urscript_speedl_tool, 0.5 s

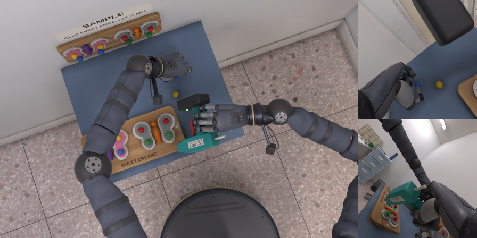R 61 1220 161, -72 69 7, -68 -69 -24, 22, tips 16 26 125, 21 64 125, 4 63 125, -12 61 122, -28 60 109. L -12 1356 336, 0 100 0, -94 0 -34, 4, tips 18 -33 105, 18 -59 107, 7 -44 71, -9 -40 63, -21 -39 56. Base. Camera 2164, 0 99 14, 100 0 0

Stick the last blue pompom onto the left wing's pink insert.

speedl(in_tool([-0.005, 0.024, 0.027, 0.00, 0.00, 0.00]), a=5) # right
rq_move(237) # right
set_thumb([0.000, 0.000, 0.000]) # right
set_index([0.000, 0.000, 0.000]) # right
set_middle([0.000, 0.000, 0.000]) # right
set_ring([0.000, 0.000, 0.000]) # right
set_little([0.000, 0.000, 0.000]) # right
speedl(in_tool([0.079, 0.149, -0.059, 0.00, 0.00, 0.00]), a=5) # left
rq_move(255) # left
set_thumb([-0.001, -0.002, 0.000]) # left
set_index([0.000, 0.001, -0.002]) # left
set_middle([0.000, 0.000, -0.008]) # left
set_ring([-0.002, 0.000, -0.007]) # left
set_little([-0.001, -0.001, -0.006]) # left
set_base([0.000, 0.000, 0.000])
